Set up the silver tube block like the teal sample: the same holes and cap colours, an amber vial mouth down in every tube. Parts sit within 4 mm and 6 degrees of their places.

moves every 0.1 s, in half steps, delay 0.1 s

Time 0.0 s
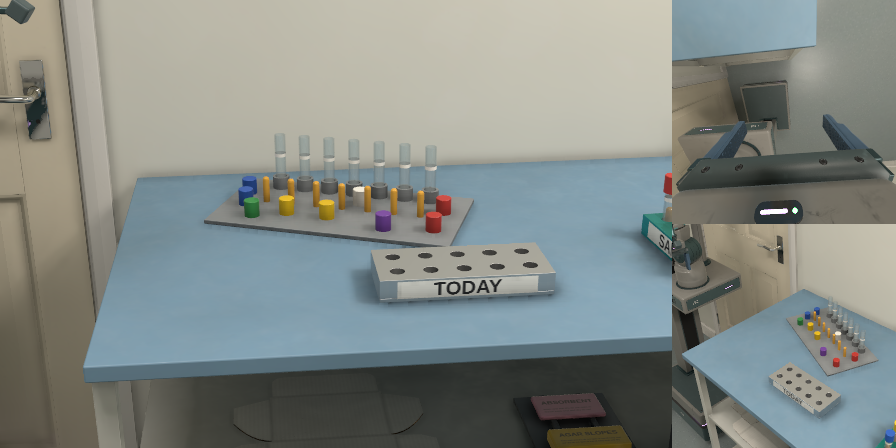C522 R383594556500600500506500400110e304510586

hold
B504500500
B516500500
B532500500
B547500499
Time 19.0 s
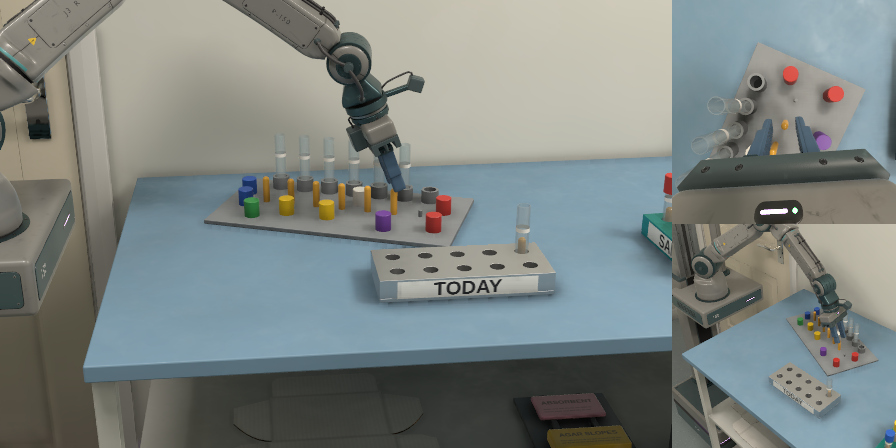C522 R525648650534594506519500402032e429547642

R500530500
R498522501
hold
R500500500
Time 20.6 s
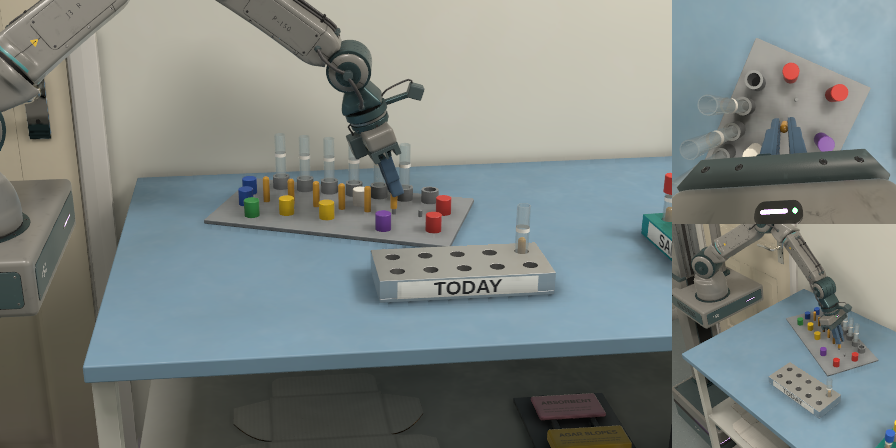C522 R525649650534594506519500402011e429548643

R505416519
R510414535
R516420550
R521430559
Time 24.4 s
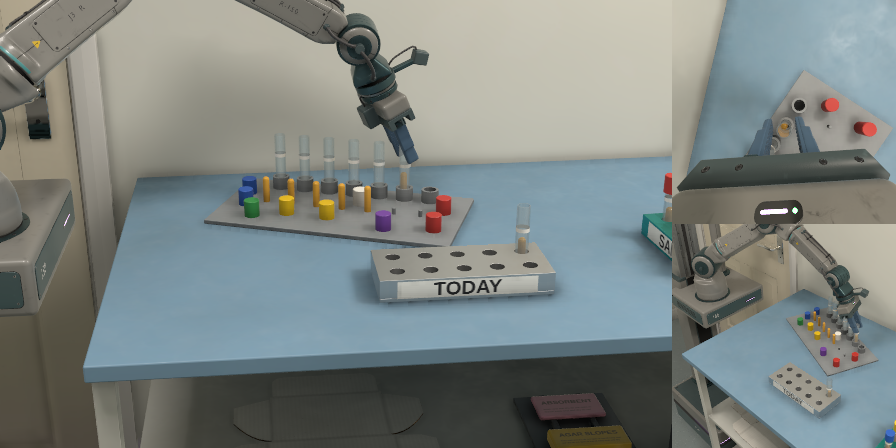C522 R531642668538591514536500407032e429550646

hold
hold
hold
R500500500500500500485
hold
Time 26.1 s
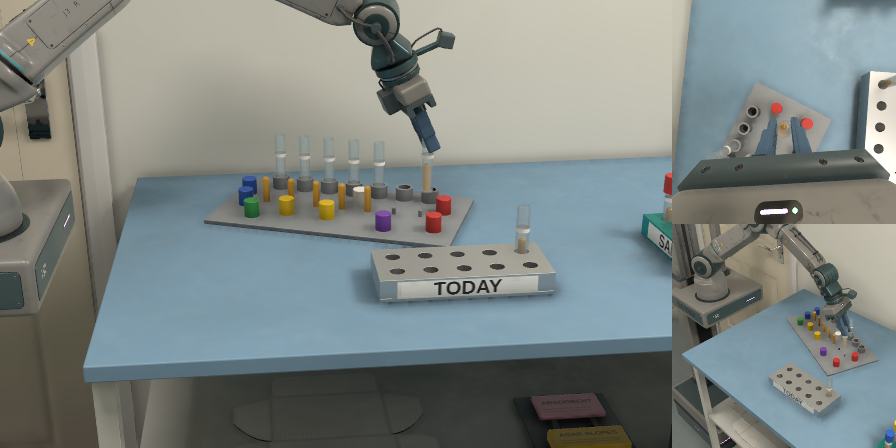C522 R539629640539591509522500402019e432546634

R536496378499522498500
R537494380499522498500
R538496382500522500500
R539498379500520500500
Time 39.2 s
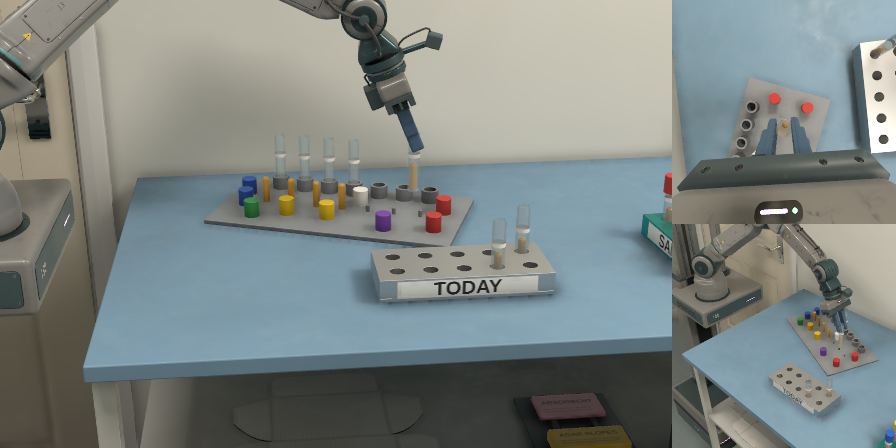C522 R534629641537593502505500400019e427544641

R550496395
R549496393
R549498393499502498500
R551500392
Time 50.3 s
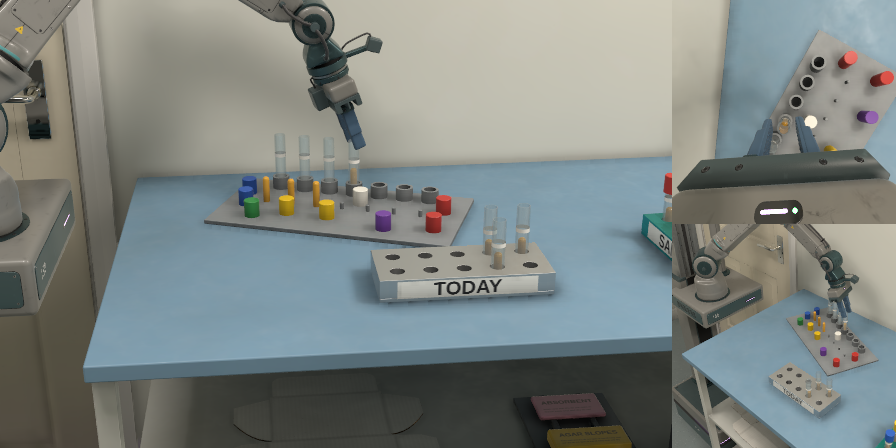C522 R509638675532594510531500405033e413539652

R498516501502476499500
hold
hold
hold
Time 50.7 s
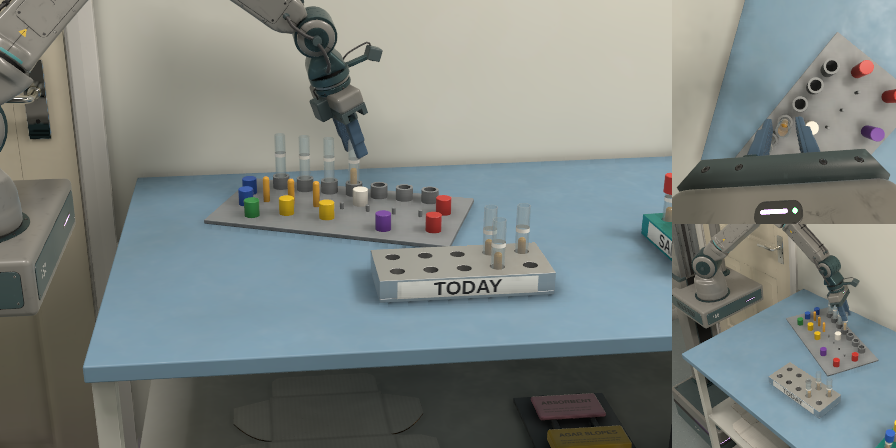C522 R509641675531594515544500410033e417539648

hold
R500500500500500500484
R500500500
hold
hold
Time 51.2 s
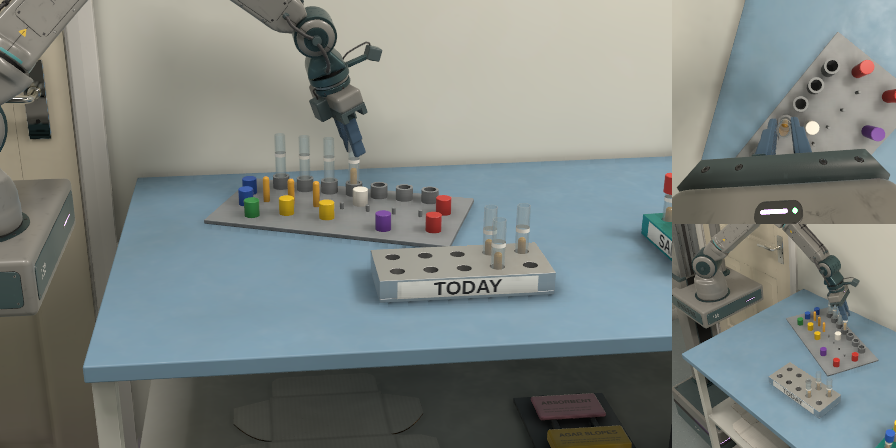C522 R509641675531594515544500410019e417539648

R500482500
R499452498
R508436477
R523450442500504500500
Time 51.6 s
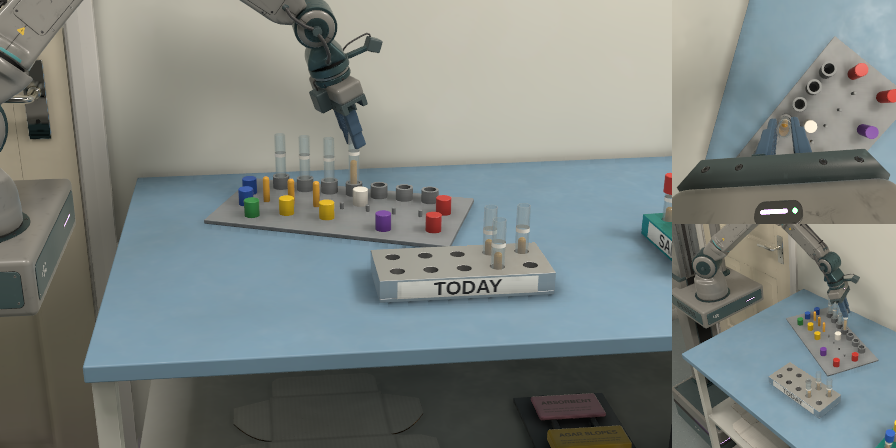C522 R509636675531594515544500410019e416538647

R538472406500508500500
R544484390500510500500e520496461
R541488387500510500500
R541492387500512500500
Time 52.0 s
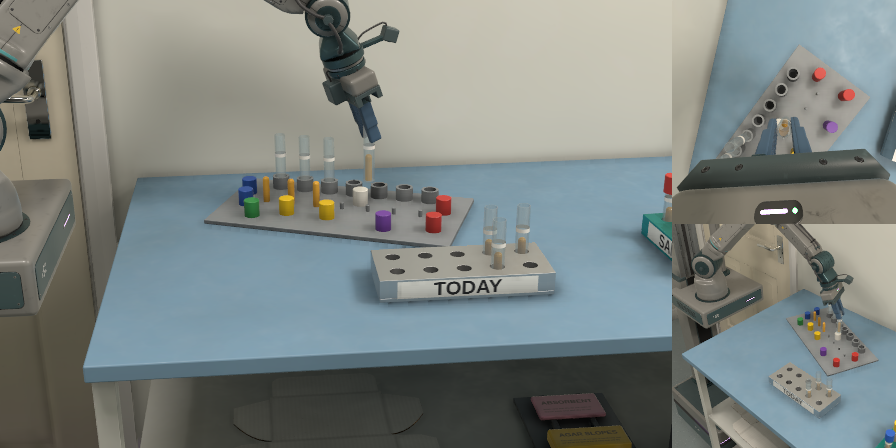C522 R516630657531594514539500408019e417535640

R545494386500512500500
R545494386500512500500
R544494388498512501500
R544494388498514499500
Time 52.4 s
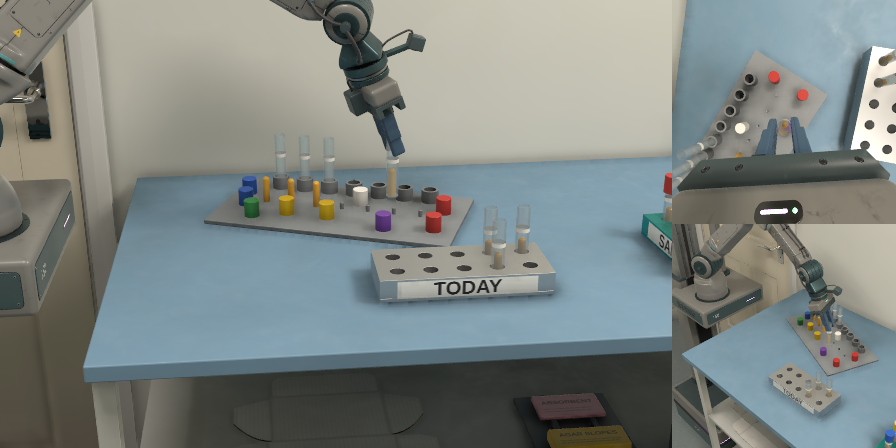C522 R524628634532594511531501405019e423536631

R543496386499514498500
R545498386500514500500
R545498386500512500500
R545500388500512500500e539534454
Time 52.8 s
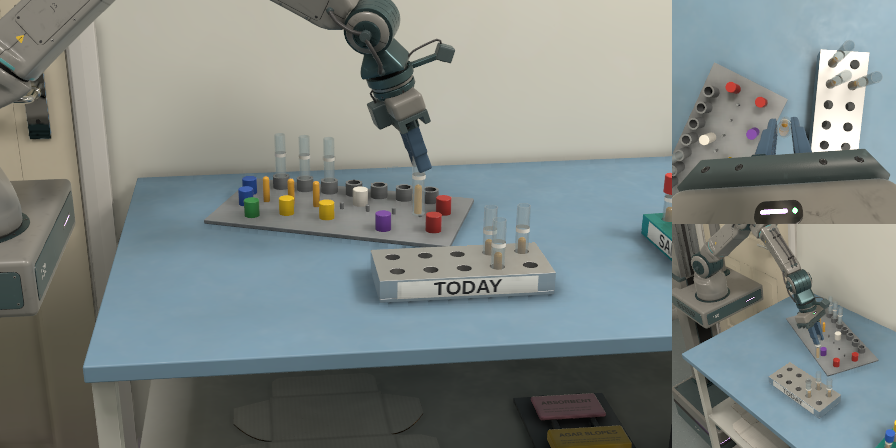C522 R533628611533594507522500403019e430539621

R543500386499510498500e540536451
R543504386499510498500e541542447
R539508396499510498500e539544448
R532516414500508500500
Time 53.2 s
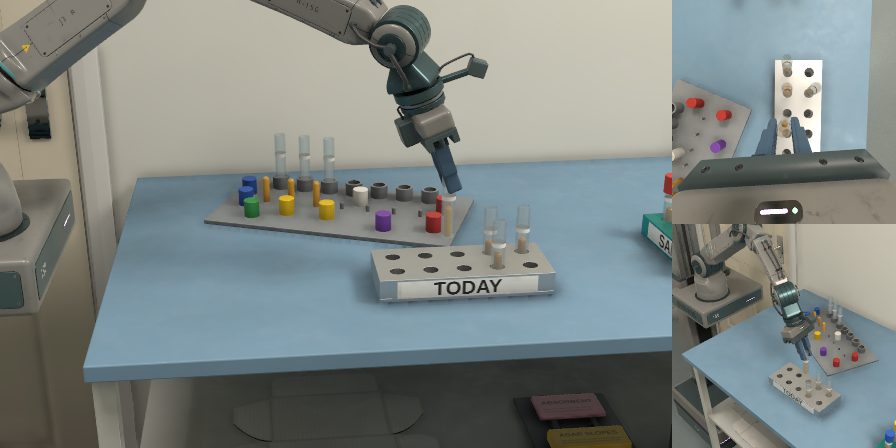C522 R541628588534594505515500401019e438547611

R522516444500504500500
R511514474
R502508493
R501506502
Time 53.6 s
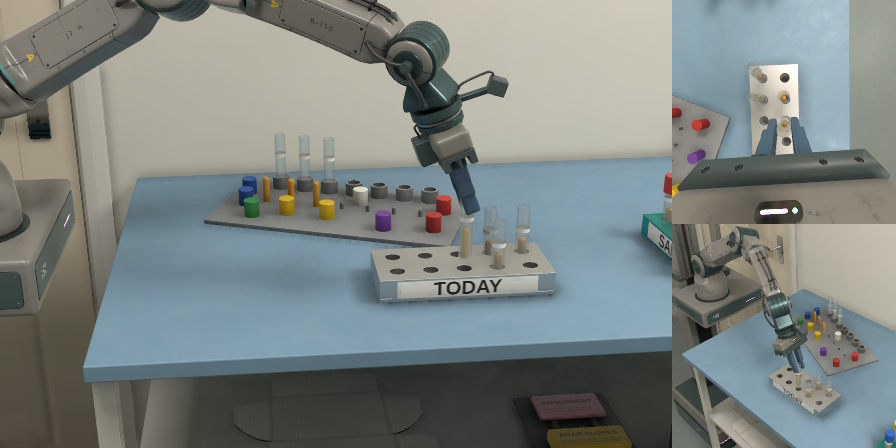C522 R545631578534594504513500401019e443554604

R500504500
hold
hold
hold
hold
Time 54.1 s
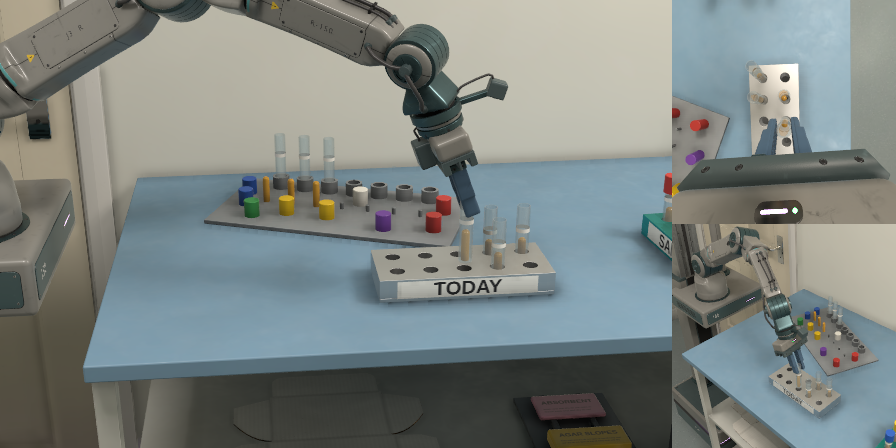C522 R545632578534594504513500401019e444554604

R500504500
R498508499
R498518499
R499524498
R500530500
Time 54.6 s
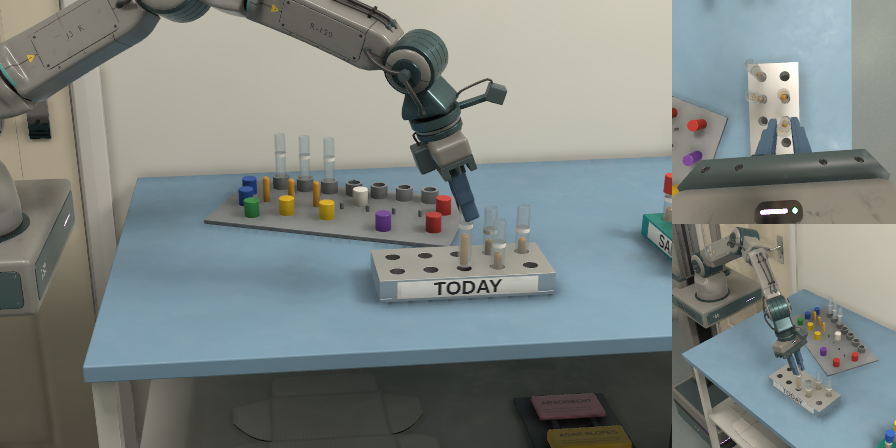C522 R545634578534594504513500401019e444554604

R500534500
R500530500
R500524500
hold
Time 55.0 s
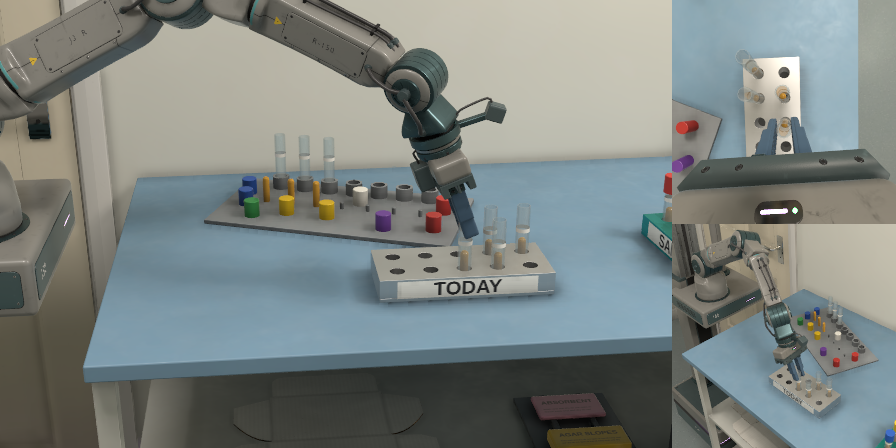C522 R545641578534594504513500401019e445556604

hold
hold
R500500500
R500500500500500500513
hold
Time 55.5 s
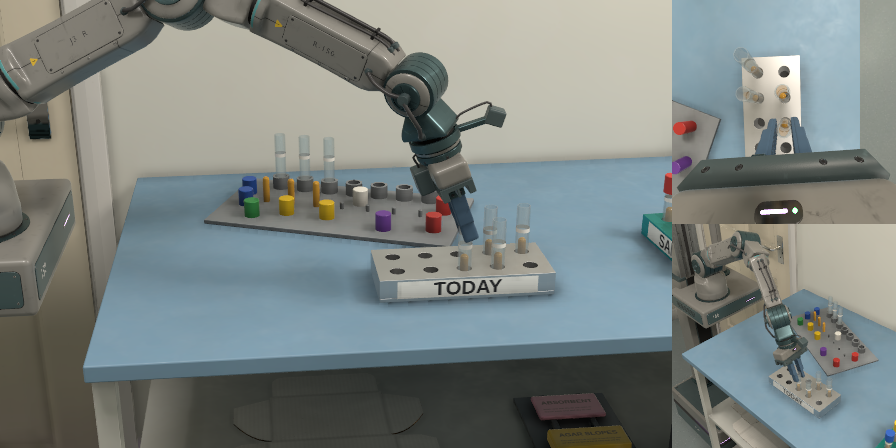C522 R545641578534594504513500401019e445557604

hold
hold
R500496500
R500476500
R495456505
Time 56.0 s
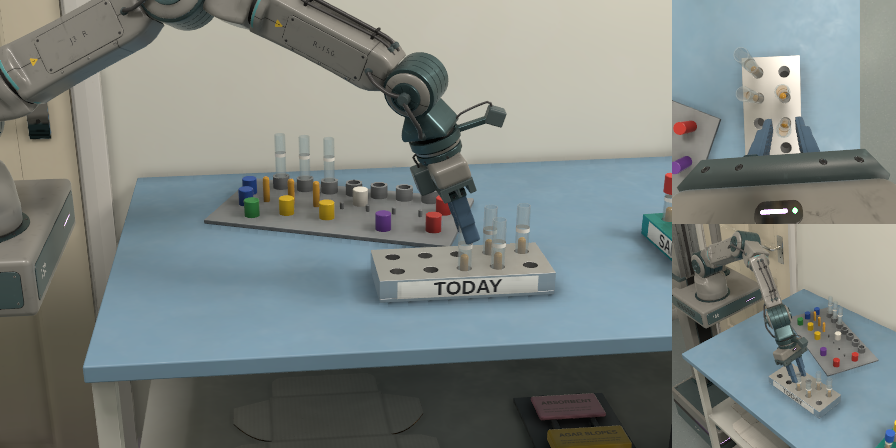C522 R545641578534594504513500401032e445557604

R478452533
R456464566500496500500
R442480591500494500500
R434494599500492500500
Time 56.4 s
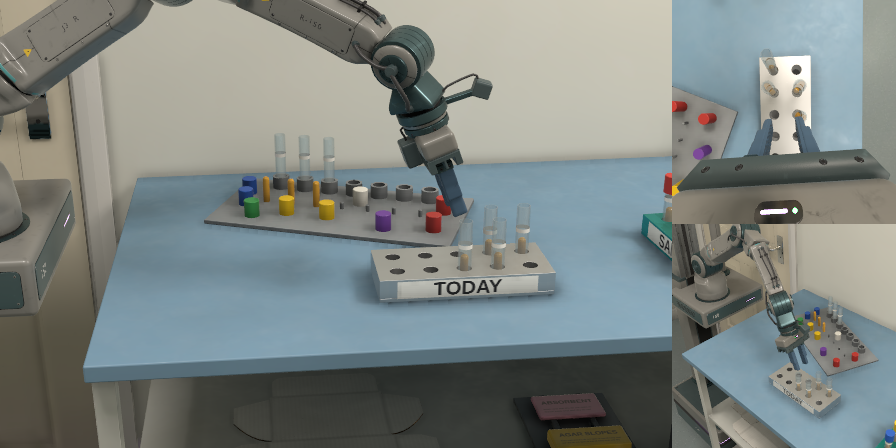C522 R540633587534594505514500401032e441549608

R433506602501492502500e450450558
R433508604501492502500
R433510602501492502500
R432512600500492500500
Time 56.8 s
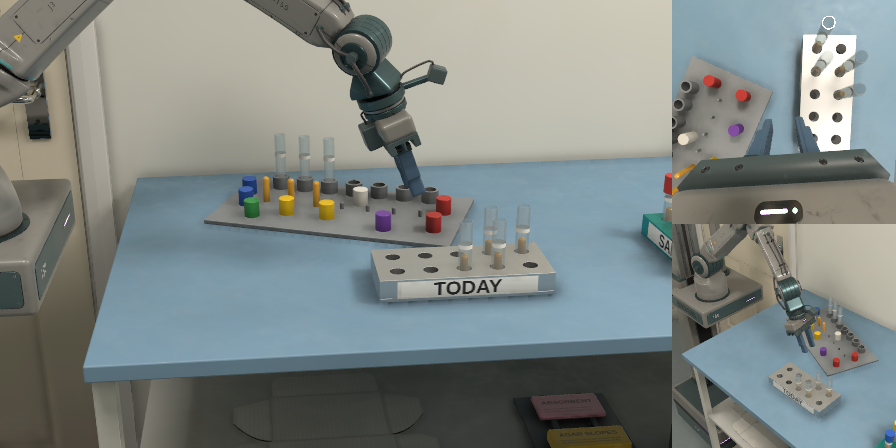C522 R527633607534594507519500402032e430538619

R432516600500492500500
R433516602501492502500
R433518602501492502500
R434520599500492500500
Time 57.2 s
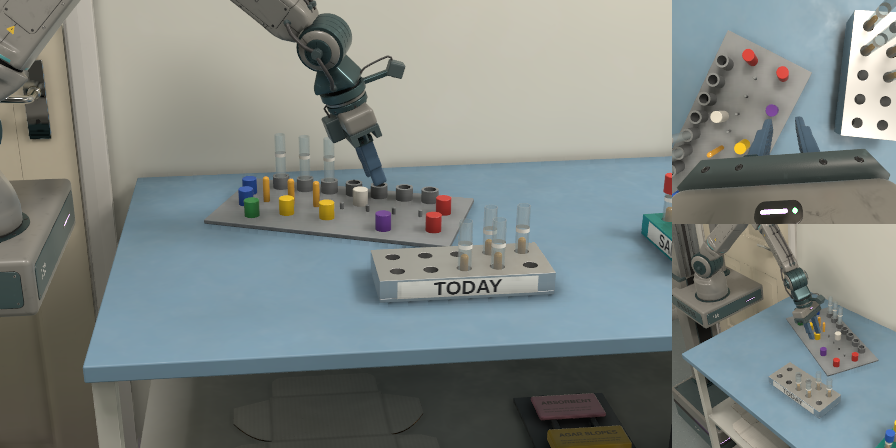C522 R513636627533594509525500403032e421532627

R434522599500492500500e462490548
R434524599500492500500
R438526596501494502500
R442526589501494502500
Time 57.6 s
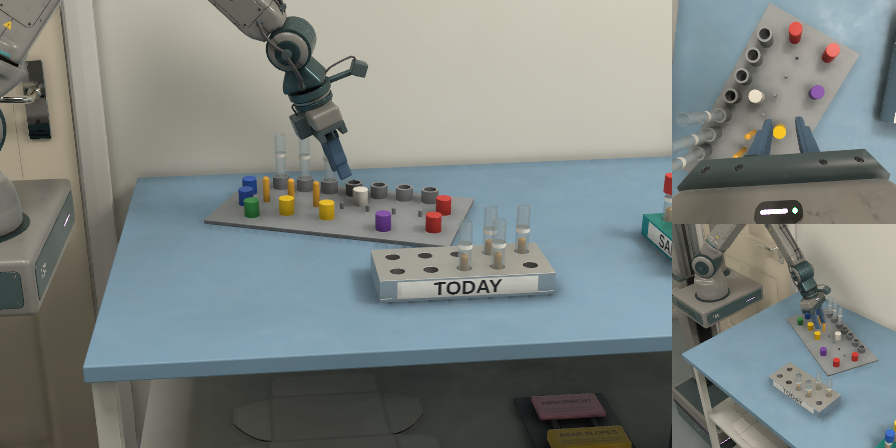C522 R500641648533594510530500405032e413529636

R453528569
R466528549500496500500
R484520525
R494512510
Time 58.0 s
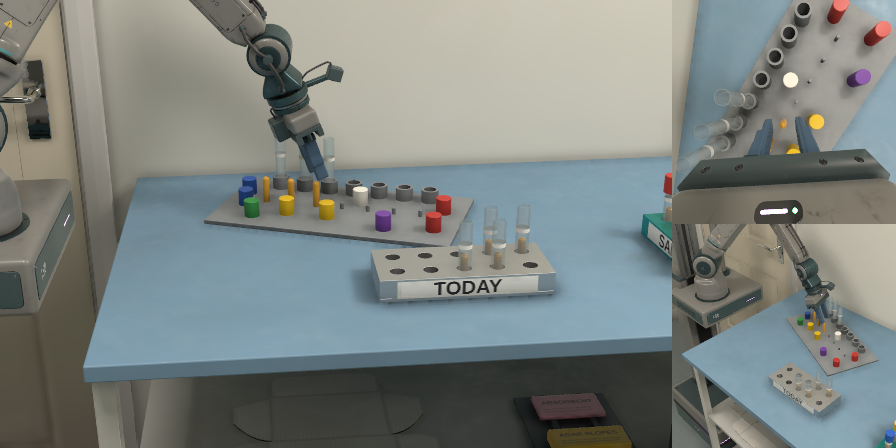C522 R492646661532594511533500405032e409530642

hold
R499502498
hold
hold
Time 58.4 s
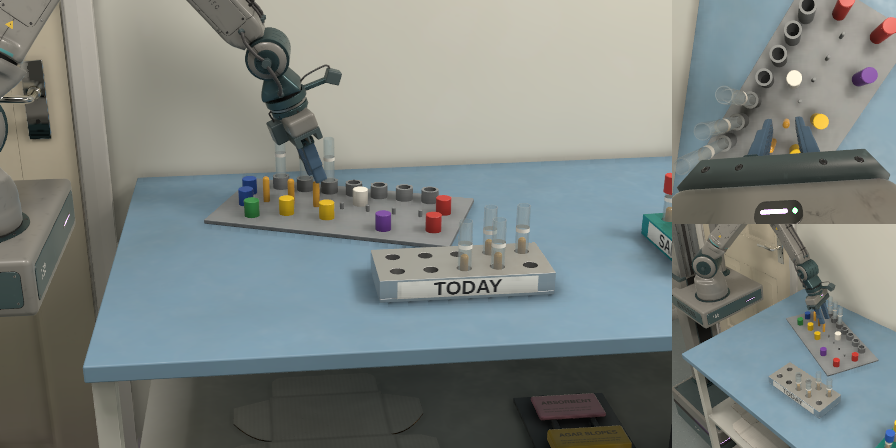C522 R492647661532594511533500405032e409530643

hold
R501510498
R503520495
R503530495
R501532498
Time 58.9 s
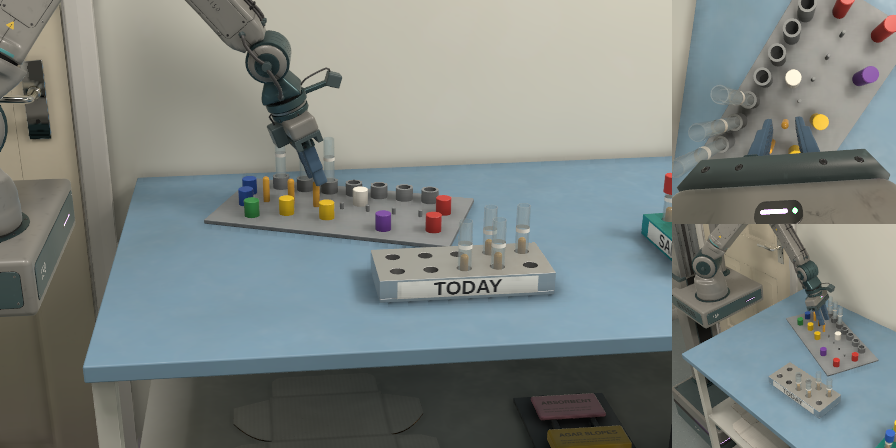C522 R492649661532594511533500405032e410531643

R500522500
hold
hold
hold
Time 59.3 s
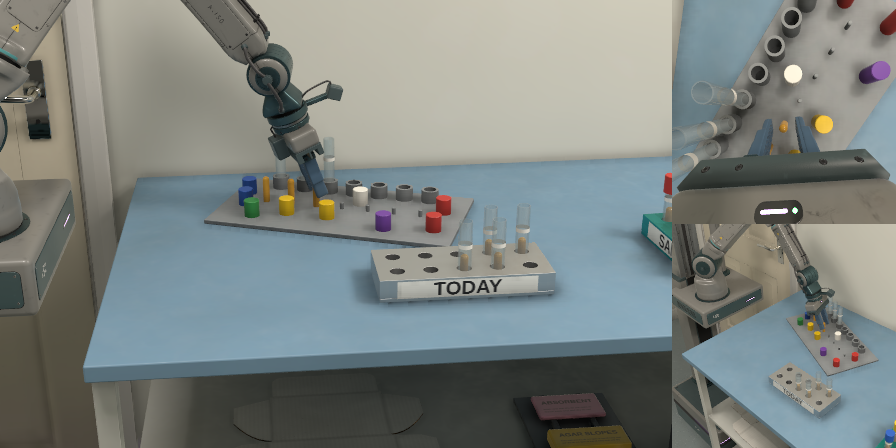C522 R492654660532594511533500405032e413533643

hold
R500500500500500500477
hold
hold
hold
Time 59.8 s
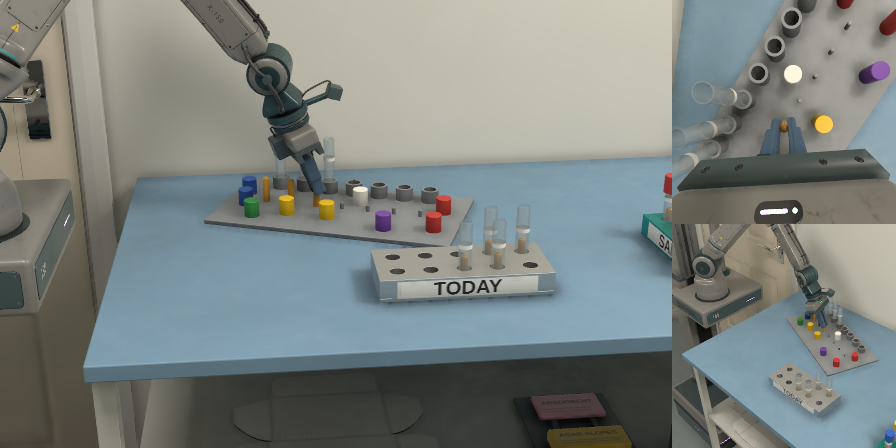C522 R492654660532594511533500405011e413533643

R500496500
R500478500
R500454500
R501432504
R504420513
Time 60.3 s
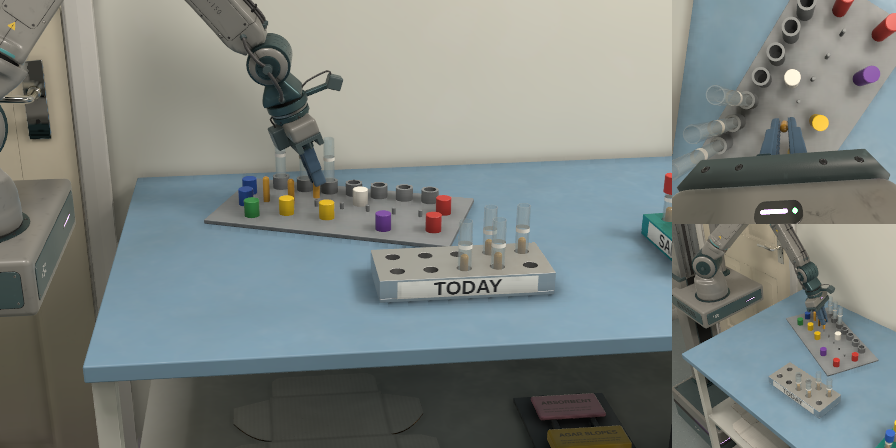C522 R492648661532594511533500406011e411531643

R508416527
R513416540
R518426555e473500528
R520440563e484510533
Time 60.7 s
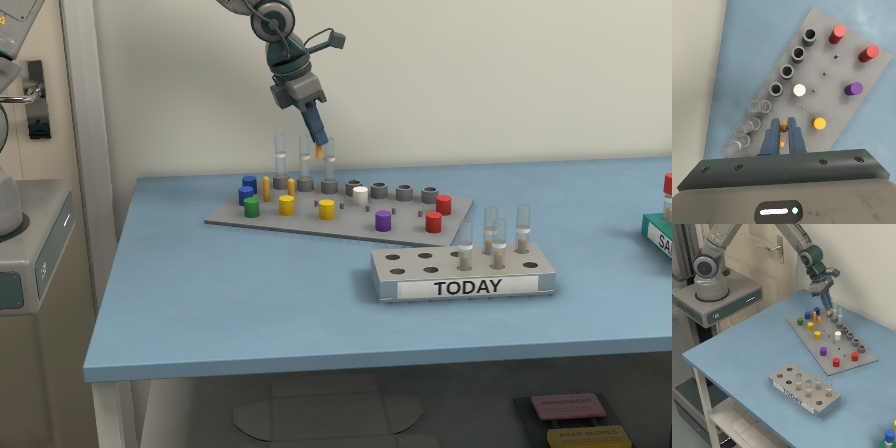C522 R494631667532594512533500406011e403527643

R519468561498500501500
R515490548
R509506526
R503508512
